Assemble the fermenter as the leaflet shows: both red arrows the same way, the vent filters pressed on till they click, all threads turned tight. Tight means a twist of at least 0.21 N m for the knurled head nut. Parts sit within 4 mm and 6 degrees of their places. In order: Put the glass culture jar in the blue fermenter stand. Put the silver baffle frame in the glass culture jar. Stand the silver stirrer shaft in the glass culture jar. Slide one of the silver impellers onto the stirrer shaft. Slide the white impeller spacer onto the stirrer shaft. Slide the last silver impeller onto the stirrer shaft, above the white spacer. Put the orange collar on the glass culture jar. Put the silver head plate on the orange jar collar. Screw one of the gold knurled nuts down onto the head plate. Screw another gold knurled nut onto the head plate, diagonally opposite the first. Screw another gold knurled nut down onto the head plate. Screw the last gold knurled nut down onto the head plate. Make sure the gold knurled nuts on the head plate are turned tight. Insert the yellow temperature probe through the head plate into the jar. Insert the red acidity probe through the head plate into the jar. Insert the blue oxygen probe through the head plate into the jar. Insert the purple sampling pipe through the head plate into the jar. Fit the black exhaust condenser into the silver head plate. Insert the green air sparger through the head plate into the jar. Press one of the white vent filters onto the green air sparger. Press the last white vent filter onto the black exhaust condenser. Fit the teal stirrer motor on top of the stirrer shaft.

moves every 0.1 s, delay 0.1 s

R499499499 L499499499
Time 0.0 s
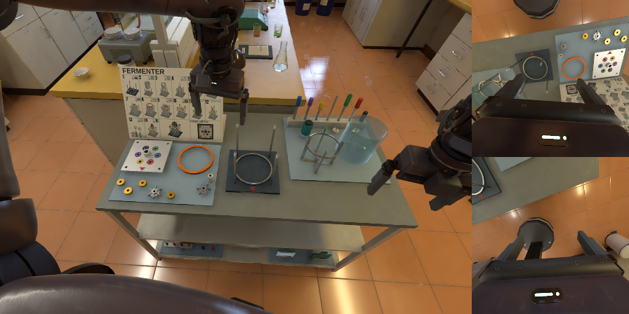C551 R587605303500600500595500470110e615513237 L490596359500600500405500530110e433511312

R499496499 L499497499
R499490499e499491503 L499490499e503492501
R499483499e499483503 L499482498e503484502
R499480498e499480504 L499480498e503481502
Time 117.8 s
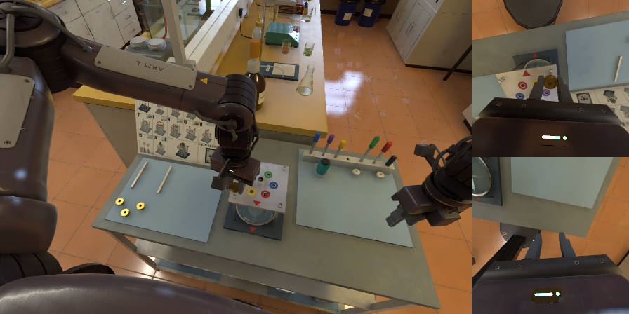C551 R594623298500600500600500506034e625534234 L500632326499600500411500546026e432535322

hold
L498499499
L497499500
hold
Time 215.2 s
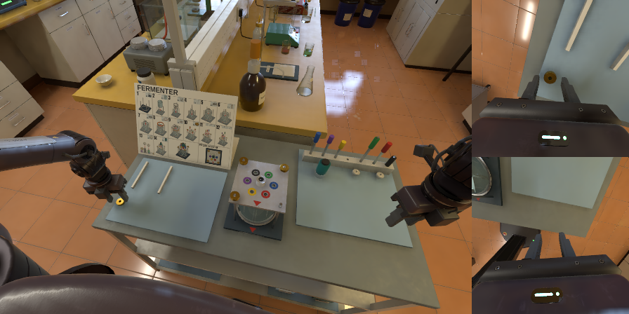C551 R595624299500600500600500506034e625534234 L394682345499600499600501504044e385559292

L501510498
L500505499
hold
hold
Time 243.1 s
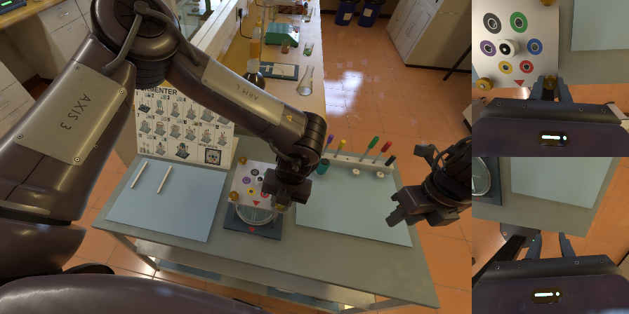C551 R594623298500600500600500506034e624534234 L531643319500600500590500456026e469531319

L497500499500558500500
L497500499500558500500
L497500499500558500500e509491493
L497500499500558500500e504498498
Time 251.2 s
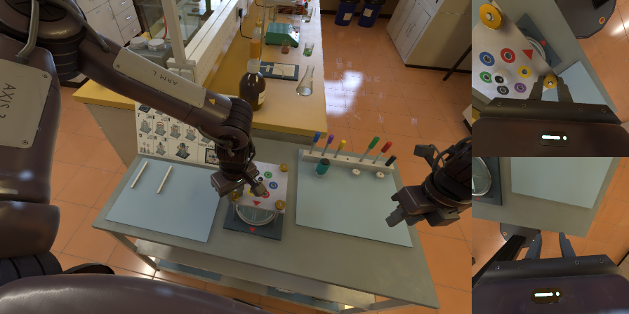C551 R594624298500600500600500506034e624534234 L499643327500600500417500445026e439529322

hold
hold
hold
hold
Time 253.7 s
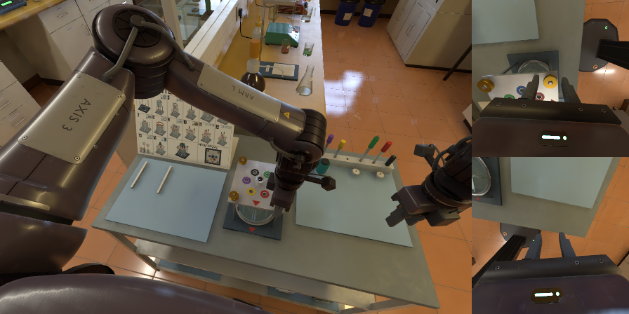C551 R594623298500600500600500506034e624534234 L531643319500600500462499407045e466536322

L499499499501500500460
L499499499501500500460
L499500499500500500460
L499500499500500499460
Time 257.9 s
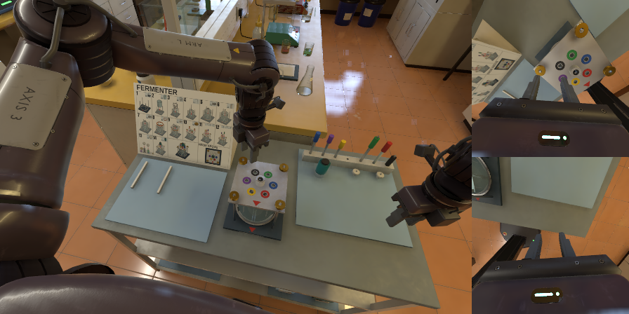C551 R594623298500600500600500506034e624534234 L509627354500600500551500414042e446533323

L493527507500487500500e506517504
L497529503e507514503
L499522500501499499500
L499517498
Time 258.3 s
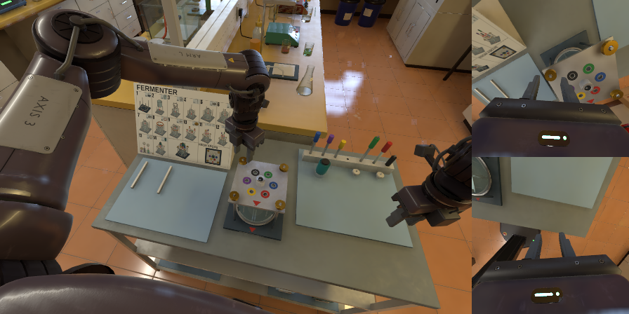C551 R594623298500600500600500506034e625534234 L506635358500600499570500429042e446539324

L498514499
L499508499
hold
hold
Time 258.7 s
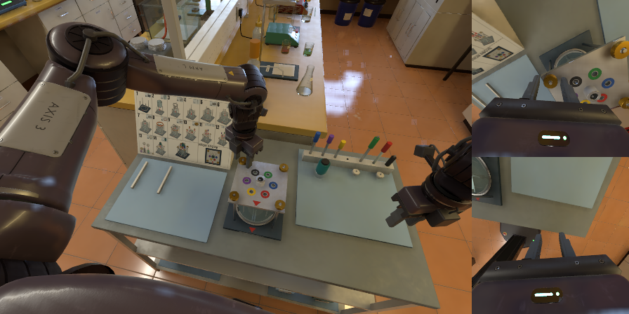C551 R594624298500600500600500506034e624534234 L506643359500600500571500429042e447542325

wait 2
L499499499500500500460
L498499499500500500460
L498499499500500500460
hold
L499500499500500500460
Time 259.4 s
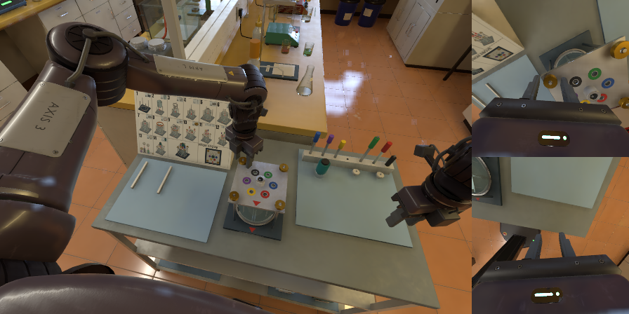C551 R594624298500600500600500506034e624534234 L506643358500600500571500429040e446542325

hold
hold
hold
L499500499500504500500
L499500499500512500500
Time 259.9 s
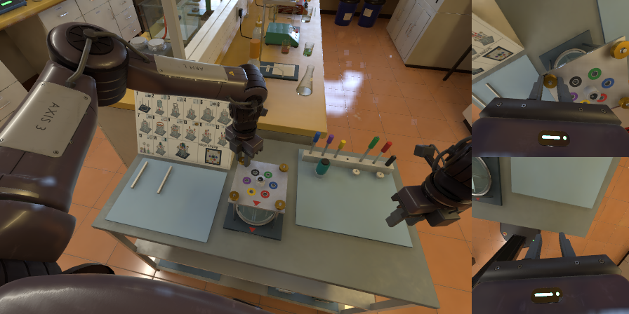C551 R594624298500600500600500506034e624534234 L506643359500600500571500429026e447542325

L499500499500518500500
L499499499500499500500
hold
hold
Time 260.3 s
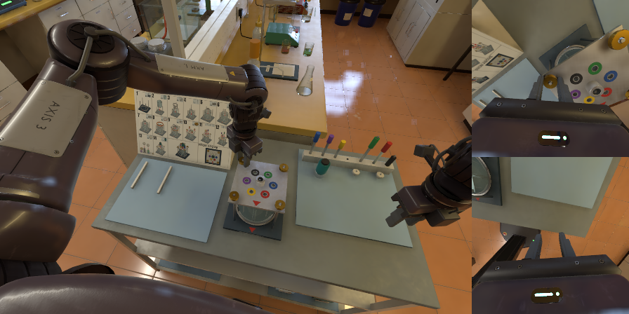C551 R594624298500600500600500506034e624534234 L506643359500600500564500423027e447542325

hold
hold
L498499499500500500511
hold
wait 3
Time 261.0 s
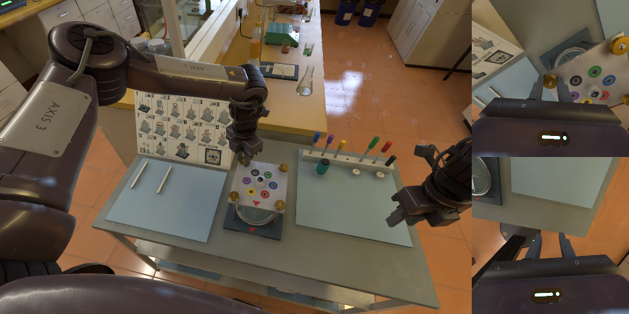C551 R594624298500600500600500506034e624534234 L506643359500600500566500425031e447542325

hold
hold
hold
L499491499
L498481498
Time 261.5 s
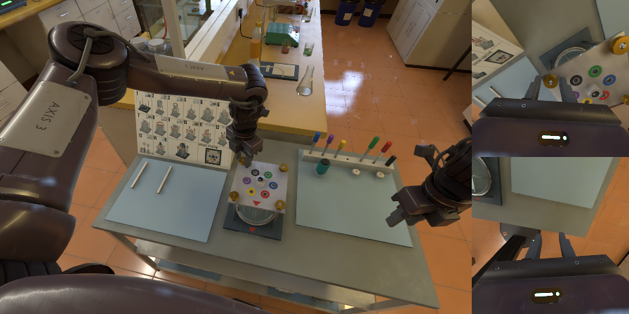C551 R594624298500600500600500506034e624534234 L506643359500600500566500425037e447542325

L495473497500499500500
L488470494500497500500
L472475488500494499500
L456482482500490500500
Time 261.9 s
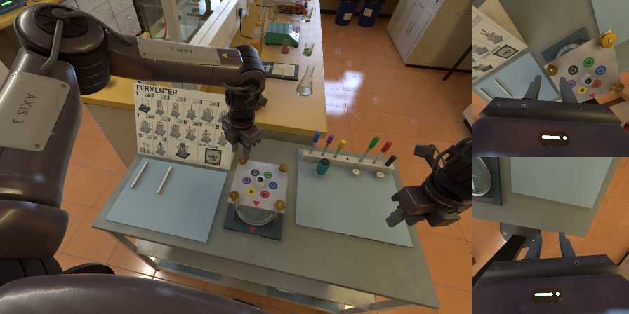C551 R594624298500600500600500506034e624534234 L504632358500600500567500426037e442536324

L448485479500489500500
L447485478500489500500e449494482
L447485478499488500500e452495478
L449485478499488500500e456492474
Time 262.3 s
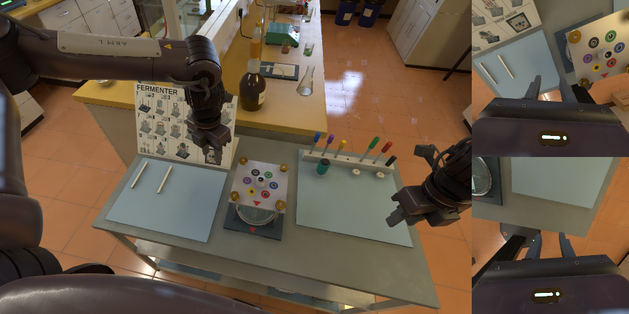C551 R594623298500600500600500506034e625534234 L481624348500600501580500440037e420533318

L456489480500490500500e464494475
L465494484500492500500
L478504490499495501500
L490511496499498501500
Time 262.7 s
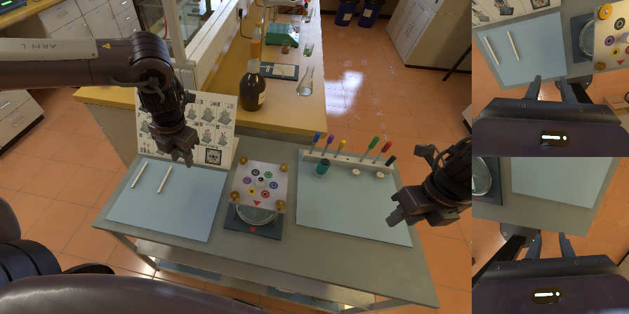C551 R595623299500600500600500506034e625534234 L463621341501600501588499452037e401532307

L497509498
L499503499
hold
hold
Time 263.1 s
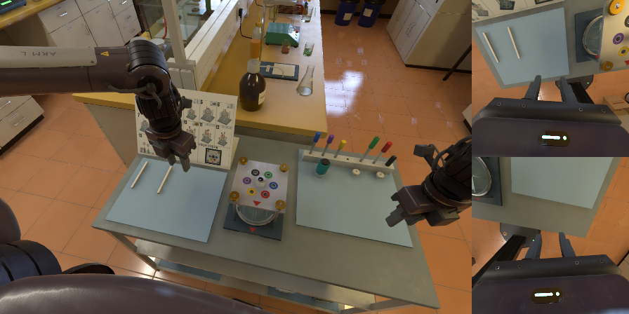C551 R594624298500600500600500506034e625534234 L461624340500600500588500452037e399534306

hold
hold
hold
L501499499
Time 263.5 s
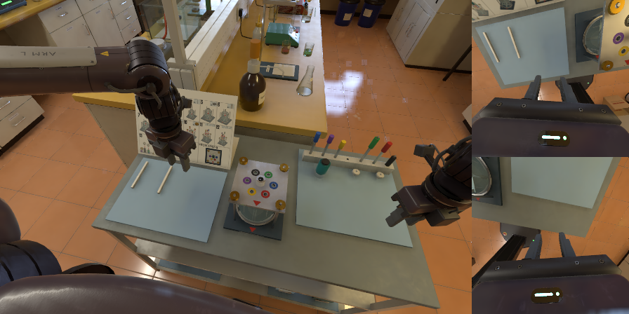C551 R595623298500600500600500506034e625534234 L461624341500600500588500452037e399534306

hold
hold
hold
B500498503
B498491512
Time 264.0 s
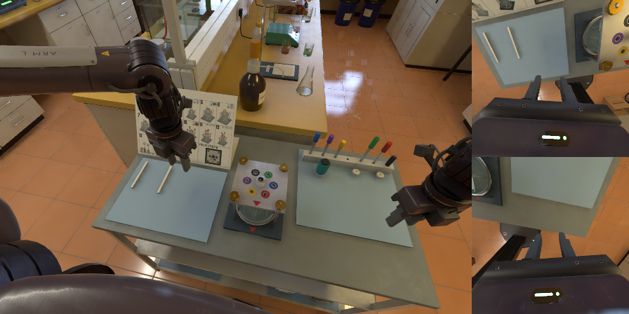C551 R594624298500600500600500506034e625534234 L462624341500600500588500452037e399534306

B496482526
B495473539
B494465550
B494459559
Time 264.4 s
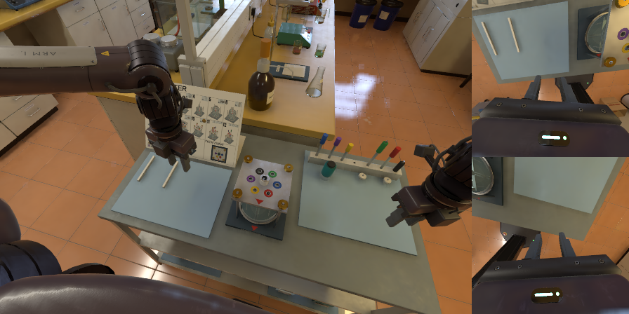C551 R595623298501600500600499506034e626534233 L462624340501600500588499452037e401534305

B493454566
B493451571
B493449573
B493450572
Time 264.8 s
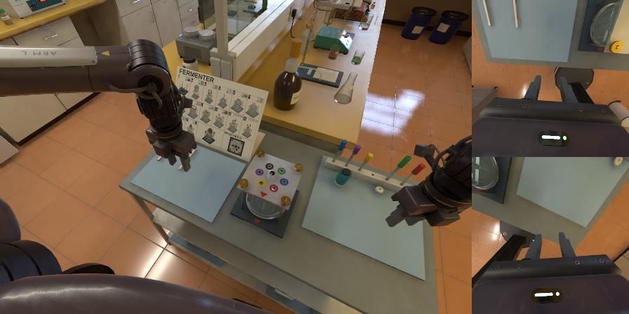C551 R595623299500600500600500506034e625534234 L462624341500600500588500452037e400534306

B493452569
B493456564
B494461556
B495468546
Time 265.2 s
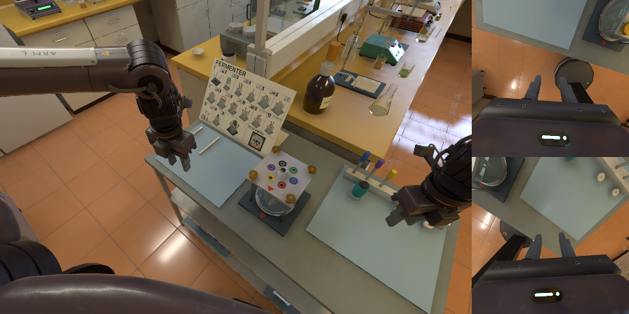C551 R594624299500600500600500506034e626534237 L462624341500600500588500452037e399534303

B496477534
B497486522
hold
hold
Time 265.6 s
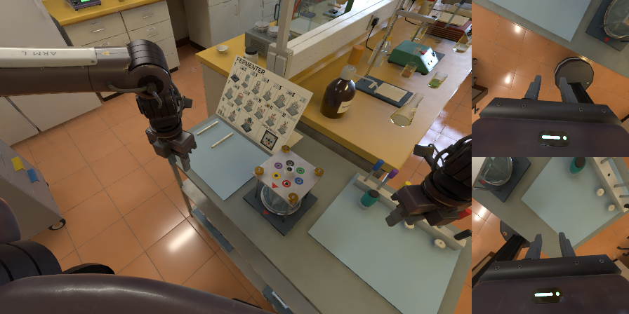C551 R594624299500600500600500506034e624534235 L461623341500600500588500452037e398534307

hold
hold
hold
hold
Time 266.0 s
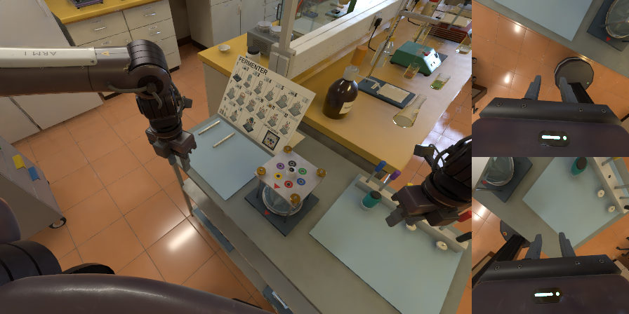C551 R595623298501600500600499506034e625534234 L462624341500600500588500452037e400534306

R508502505502500500500
R515505514504501500500
R523509522506501500500
R530512528508501500500
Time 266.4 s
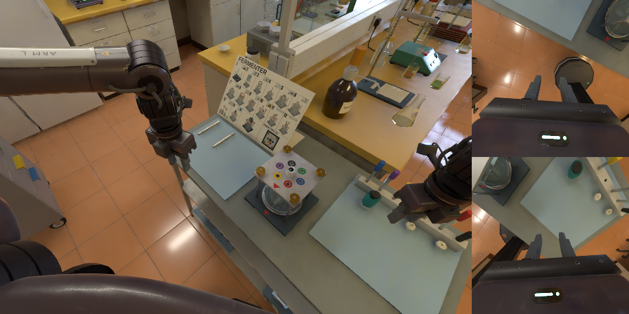C551 R598625302500600503600499505034e625535234 L462624341500600500588500452037e399534306

R537513535511502501500
R542515539512502501500
R544515540512502500500
R544515540512502500500
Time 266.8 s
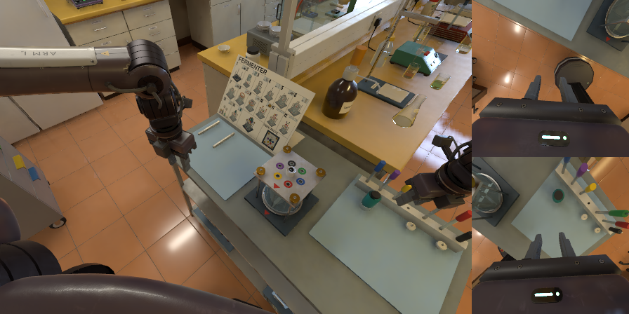C551 R614631317499598517600500503034e626539235 L462624341500600500588500452037e399534306

R543515541513502500500
R541514540513502500500
R536514534511502499500
R528514527509502499500
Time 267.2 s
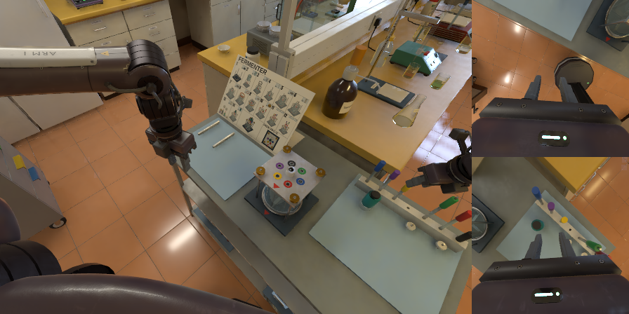C551 R634638334500594534600500499034e625545240 L462624340500600500588500452037e399534306

R516515516
R506514507503500500500
R500508502
hold
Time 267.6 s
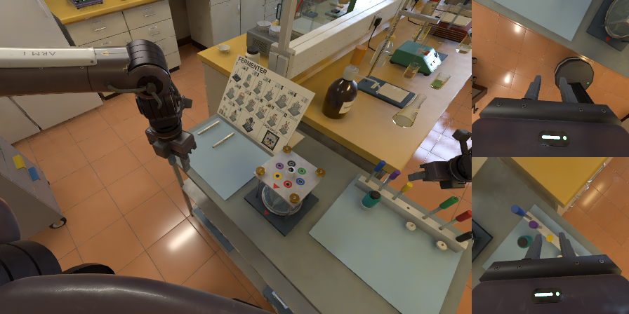C551 R642645342501591542600500498034e623551246 L461624340500600500588500452037e399534306

hold
hold
hold
hold
hold
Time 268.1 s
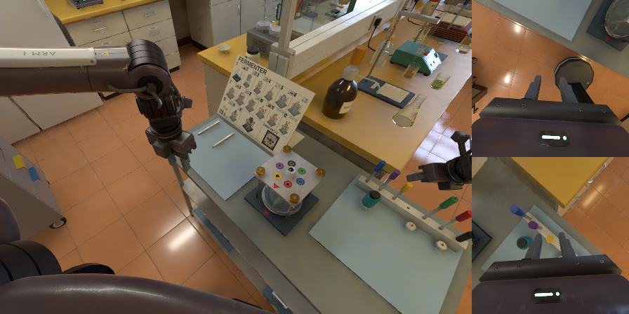C551 R642646343501591543600500498034e623551246 L461624340500600500588500452037e399534306

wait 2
R498507499
R497516499
R497521499
R498521499500500500500e494509511
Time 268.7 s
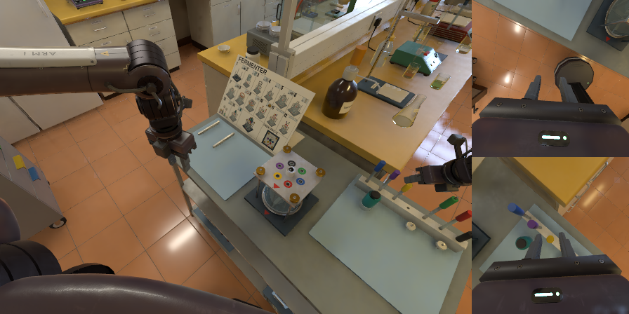C551 R642649343501591542600500498034e623553247 L462624340500600500588500452037e399534306

R499518498
R499512499
R500506499
R499501498
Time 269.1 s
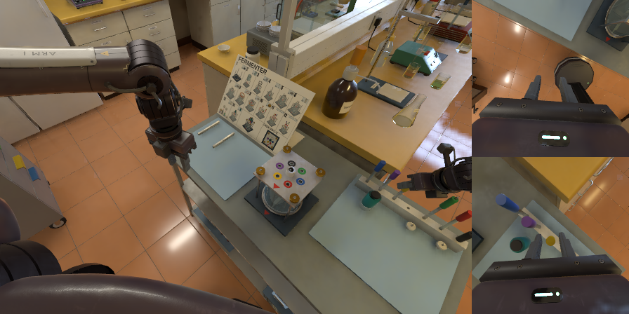C551 R641658343501591542600500498034e621557250 L461624340500600500588500452037e399534306

hold
R499498499500500500466
hold
hold
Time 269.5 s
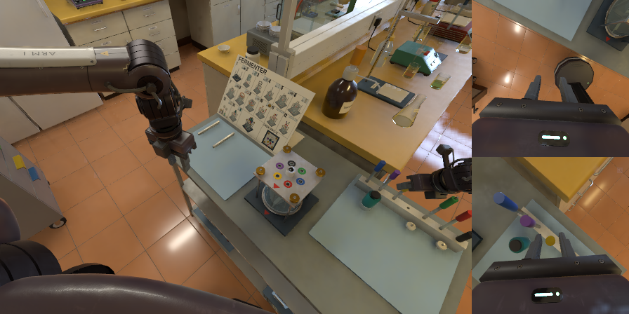C551 R641659343501591542600500498034e621557250 L461623340500600500588500452037e399534306

hold
hold
hold
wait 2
R500489499
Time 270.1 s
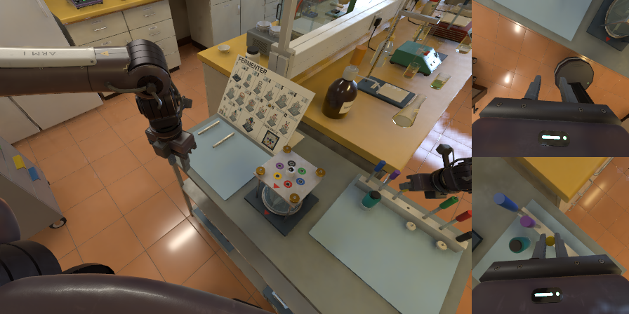C551 R641659343501591542600500498016e621557250 L461624340500600500588500452037e399534306

R500479499
R499472498
R499469499
R499464499
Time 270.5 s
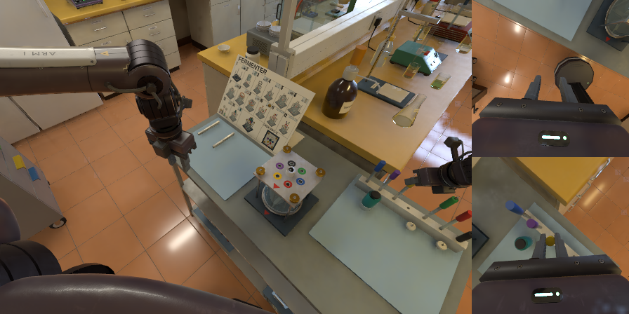C551 R641651342501591542600500498016e622553247 L461624340500600500588500452037e399534306

R499460499e501482496
R498453499e500478496
R494446499500499500500
R482447499500495500500
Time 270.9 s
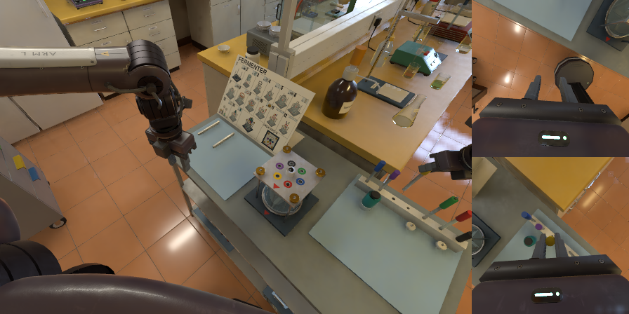C551 R641634343501591543600500498016e624545243 L461624340500600500588500452037e399534306

R467453500500491500500
R452468501499487500500
R441483501499484500500e496489505
R437491501500483500500e495491508
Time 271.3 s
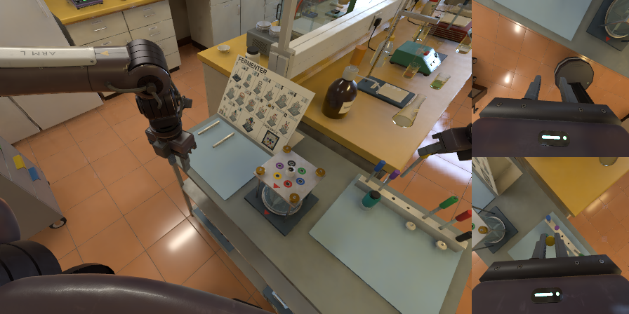C551 R625613343494591542599500514016e624538240 L462623341500600500588500452037e399534306

R437492501500483500500e494493511
R437493500500483500500e493494514
R437493499500483500500e491493517
R438493499500483501500e489493520
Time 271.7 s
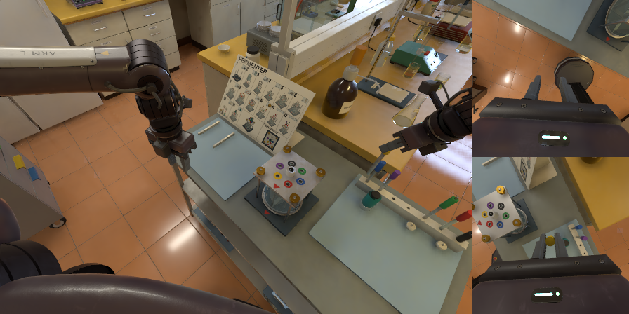C551 R597610344484591539592499539016e622534243 L462623340500600500588500452037e399534306

R438492500500483501500
R438493500500483500500
R438493499500483500500
R438493499500483500500e479492527
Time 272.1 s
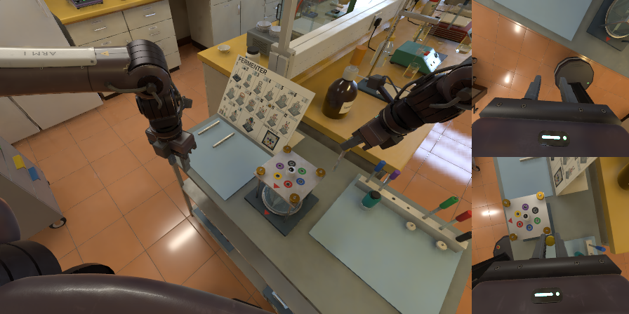C551 R569608345475591533579499562016e617531252 L462624340500600500588500452037e399534306

R439493499500483500500e476491528
R440493499500483501500e474493528
R443495499500484501500
R458504499500488500500
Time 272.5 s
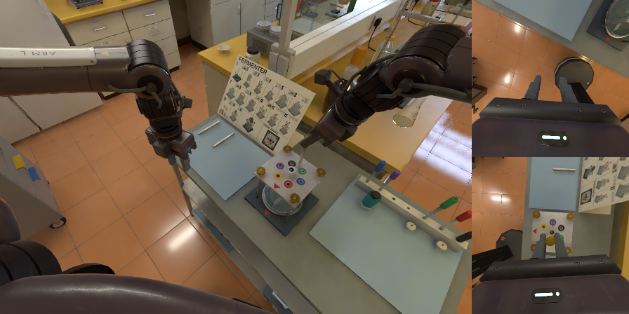C551 R542605345467591525560500580016e607527263 L462624340500600500588500452037e400533306

R474514498500493500500
R489517498501497501500
R499516498
R502509498
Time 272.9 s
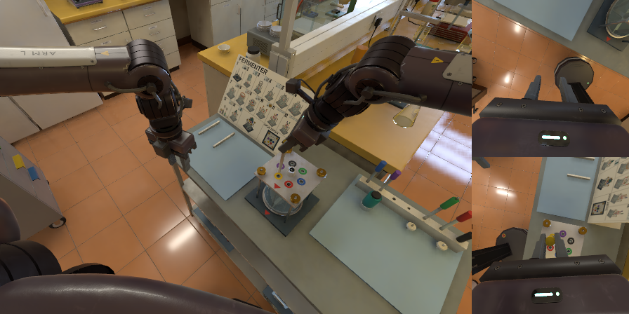C551 R532610345464591522552500585016e602529270 L462624340500600500588500452037e400533305

R501502499500500500500
hold
hold
hold
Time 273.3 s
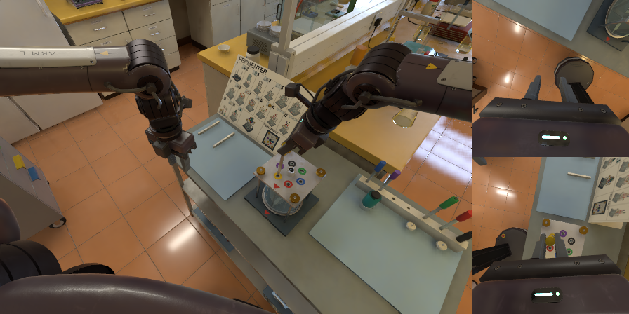C551 R532612345464591522552500585016e601531271 L462624340500600500588500452037e400534306

hold
R502499498
R503499497
hold
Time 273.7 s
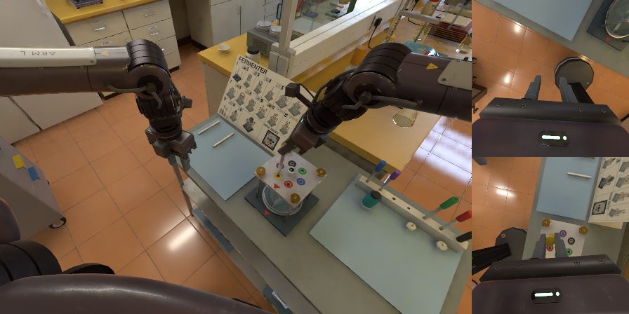C551 R532612345464591522552500585016e601531271 L462624340500600500588500452037e400534305

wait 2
R501500499
R501502500
R501504500
R500505499
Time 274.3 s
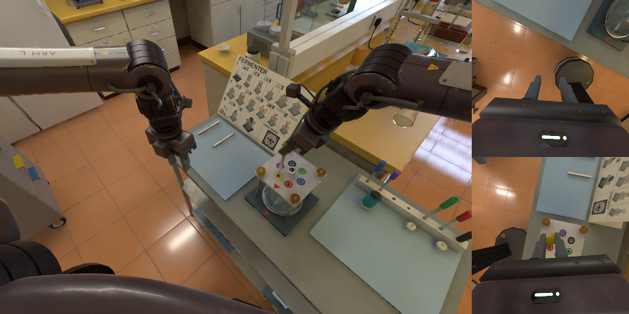C551 R533613345464591522552500585016e602531271 L462624340500600500588500452037e400534306

R500505499
R501504499
R501504498
R501504498
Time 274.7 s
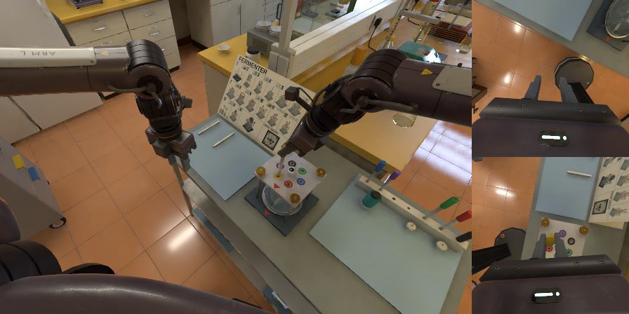C551 R532615346464591522552500585016e601532271 L462624340500600500588500452037e400534305

R501505498
R501504498
R500503498
hold
